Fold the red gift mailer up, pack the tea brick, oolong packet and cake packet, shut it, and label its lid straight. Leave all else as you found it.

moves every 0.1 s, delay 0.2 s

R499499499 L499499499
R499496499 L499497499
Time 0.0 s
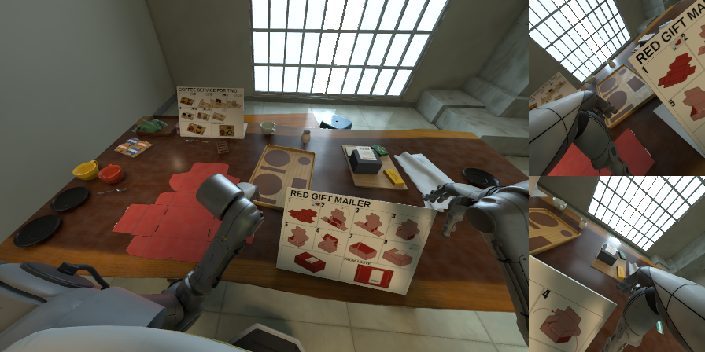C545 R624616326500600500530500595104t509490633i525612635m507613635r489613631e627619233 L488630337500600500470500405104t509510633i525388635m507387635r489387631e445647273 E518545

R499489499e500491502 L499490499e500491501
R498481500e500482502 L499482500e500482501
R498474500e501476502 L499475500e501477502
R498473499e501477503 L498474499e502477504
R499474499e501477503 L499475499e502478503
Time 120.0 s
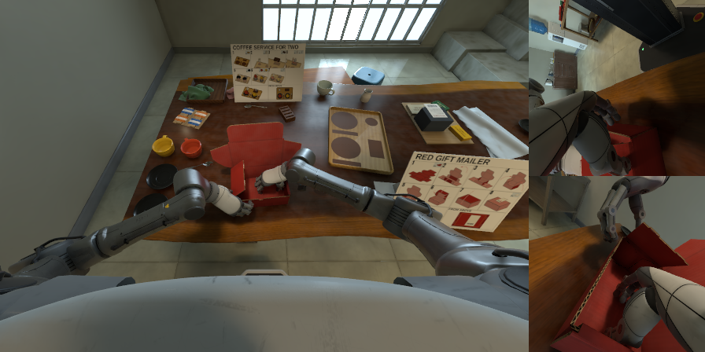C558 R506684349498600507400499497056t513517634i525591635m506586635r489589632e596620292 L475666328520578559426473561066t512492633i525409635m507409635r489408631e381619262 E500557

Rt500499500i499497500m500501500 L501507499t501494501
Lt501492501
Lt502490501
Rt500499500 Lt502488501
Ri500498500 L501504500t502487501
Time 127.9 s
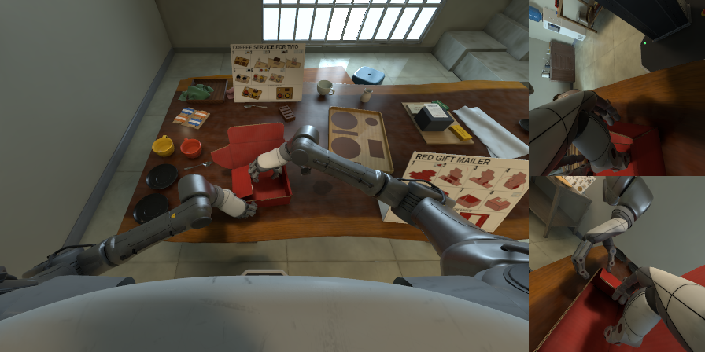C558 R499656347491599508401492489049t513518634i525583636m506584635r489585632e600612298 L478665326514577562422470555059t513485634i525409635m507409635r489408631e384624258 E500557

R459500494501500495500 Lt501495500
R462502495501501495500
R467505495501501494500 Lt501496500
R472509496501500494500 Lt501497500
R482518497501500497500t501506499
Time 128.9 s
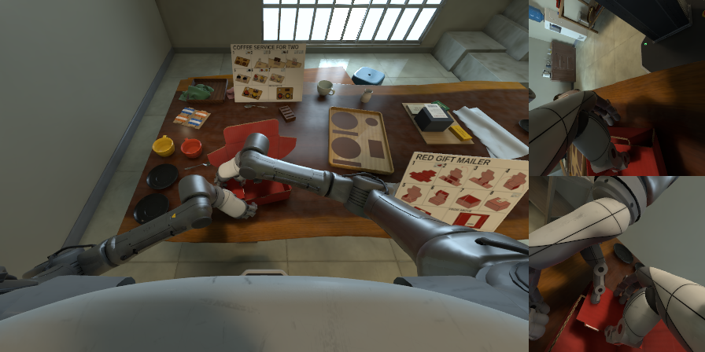C558 R469664343503600509401504489052t514520633i525593636m506584635r489584632e571616306 L478666326514577562422471555058t513483634i525409635m507409635r489408631e385624258 E500557

R511528502t500501500i499483499 Lt499505500
Rt500497500i500494499m500496501
Ri500500499
Rt500498501i500501500
Ri500502500r500499499
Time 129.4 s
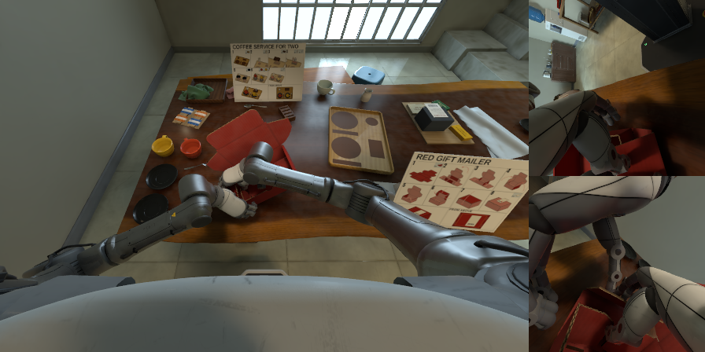C558 R471673342501600508401502489047t513519634i525581635m506584635r489585632e572619302 L478666325515578561422471555063t512489634i525409635m507409635r489408631e385624258 E500557

R501501499500500501500t500500501i500498500m500499500r500497500
R501506500500500503500t500501500i500496501r500495500
R502511500500500504500r500500501
R503513499500500505500i500496500r500501500
R502513499500500505500t501510499i500495499m500497500r500498499
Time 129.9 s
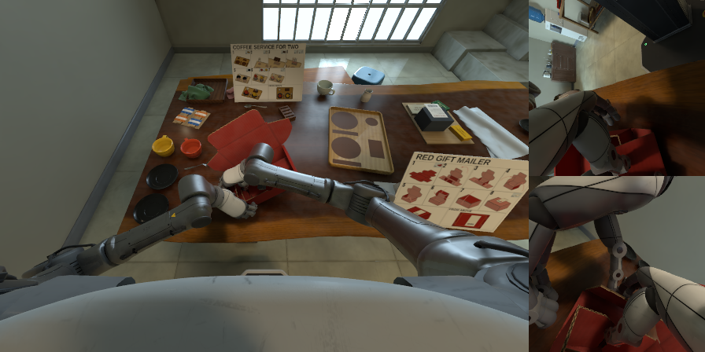C558 R471674343499600509401500489050t513515635i525580636m506583636r489583632e572619302 L478666325515578561422471555064t512489634i525409635m507409635r489408631e385624258 E500557

R502513499500500504500t501520497i499490498m500494499r500496499
R501511499t501512498i499495499m500496499r500497499
R500510499499500500500t500506499i500498499m500499499r500499500
R497510498499500499500t500505500
R497508498499500499500t500505500
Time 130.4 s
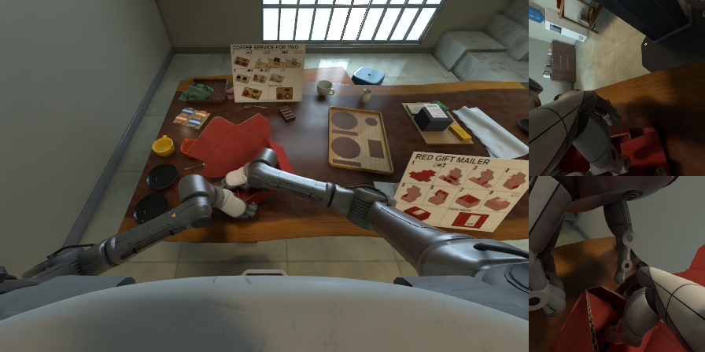C558 R471678343494599509401495489043t513519633i524577635m506580635r489581631e573621300 L478666326515577562422471555064t512489634i525409635m507409635r489408631e385624259 E500557

R497505498500501499500t500506500 L500498500
R497504498500501498500t500507500 L499495499
R496502498500500498500t500508500 L498492499
R496501498500500498500t500508499 L496492499
R496500499500500498500t501509499 L495495499
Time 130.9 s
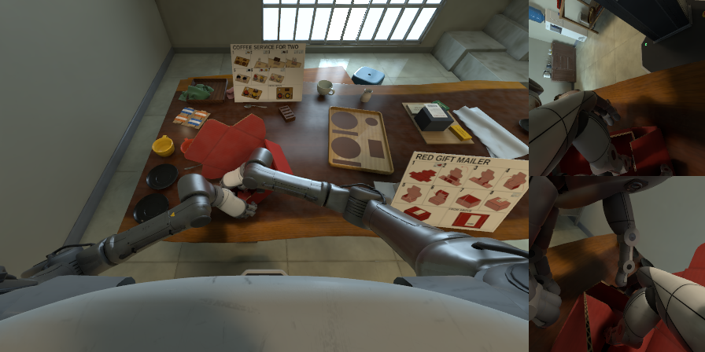C558 R469679343499600509401500489046t513517634i525576635m506580635r489582631e570621301 L478665325515577562422471555064t512489634i525409635m507409635r489408631e384623259 E500557

R497500499t501508499
R498499498500500499500t500507499
Rt501508499i500498500m500498500
Rt500508499r500499500 L501499499
Rt500507500i500497500
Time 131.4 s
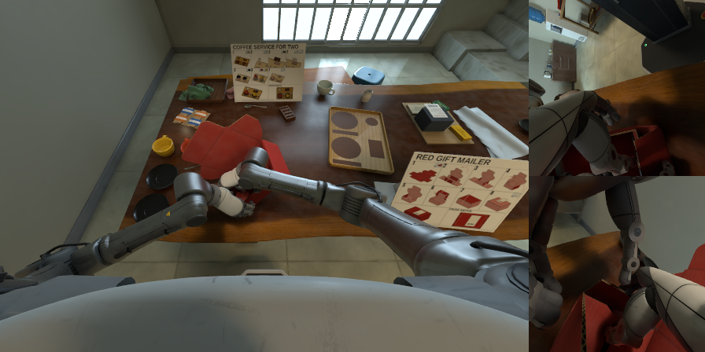C558 R468679342503600509401504489045t513518634i525577635m506580635r489582631e568620301 L476663325515578561422471555064t512489634i525409635m507409635r489408631e383622258 E500557

Rt500507500 L501499499
Rt500507500m500498500
Rt500507499r500499500
Rt500507499
Rt500507499
Rt500507499r500499500
Rt500506500 L501499499
